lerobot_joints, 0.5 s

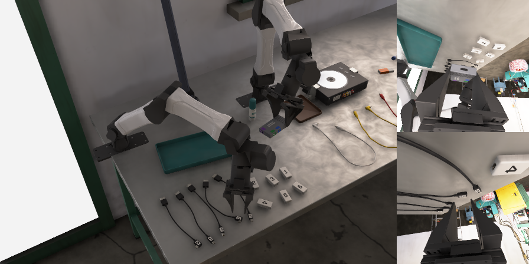R joints 33 51 54 59 125 64, 534 -69 34, 50 -35 -79, 58 81 1, 34. L joints 12 -1 98 63 61 -61, 370 183 161, 18 -54 -82, 97 22 7, 49. Camera 1173 -442 1056, -67 28 -68, 43 90 -6
{"right_j1.pos": 33.0, "right_j2.pos": 50.9, "right_j3.pos": 53.8, "right_j4.pos": 59.4, "right_j5.pos": 124.7, "right_j6.pos": 63.9, "right_grip.pos": 45, "left_j1.pos": 12.0, "left_j2.pos": -0.6, "left_j3.pos": 98.3, "left_j4.pos": 63.1, "left_j5.pos": 60.6, "left_j6.pos": -61.2, "left_grip.pos": 66}

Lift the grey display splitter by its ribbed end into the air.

{"right_j1.pos": 33.5, "right_j2.pos": 55.5, "right_j3.pos": 48.2, "right_j4.pos": 64.2, "right_j5.pos": 126.3, "right_j6.pos": 71.3, "right_grip.pos": 45, "left_j1.pos": 12.0, "left_j2.pos": -0.6, "left_j3.pos": 98.3, "left_j4.pos": 63.1, "left_j5.pos": 60.6, "left_j6.pos": -61.2, "left_grip.pos": 52}
